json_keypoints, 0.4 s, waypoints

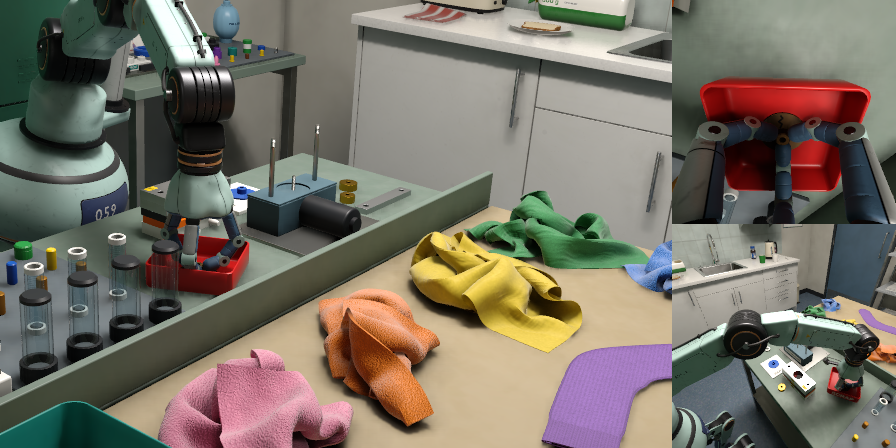R 506 -416 7, 1 -1 -100, 98 -19 1, 13, tips 0 -16 132, 12 7 132, -12 6 133. Base. Camera 1171 -1480 570, -37 86 -36, 91 42 6
{"arm": {"points": [505.1, -415.4, 126.9, 489.7, -413.1, 6.8, 522.0, -419.2, 7.0], "thumb": [0.0, -16.1, 132.3], "index": [11.8, 6.8, 132.5], "middle": [-12.2, 6.0, 132.6]}, "base": [0.0, 0.0, 0.000]}

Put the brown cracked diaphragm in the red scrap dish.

{"arm": {"points": [505.0, -415.4, 152.8, 485.0, -412.2, 32.7, 526.8, -419.8, 33.0], "thumb": [0.0, -21.3, 132.3], "index": [16.8, 9.1, 132.4], "middle": [-16.2, 8.3, 132.5]}, "base": [-0.3, 0.7, 0.000]}
